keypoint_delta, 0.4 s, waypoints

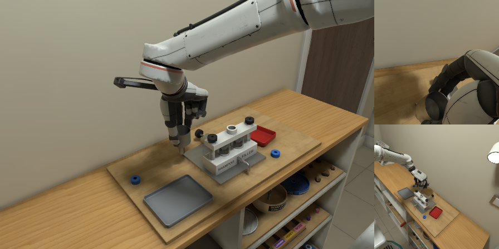R -39 448 695, 1 100 2, 26 -2 97, 49, tips 21 30 176, 34 100 178, 9 101 178, -14 61 79, -31 59 73. Base. Camera 577, -2 52 85, 100 4 0

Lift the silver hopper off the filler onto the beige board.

R489530501498499516505500483t501514497i499493498m500493498r500500500l501500501 B500500500
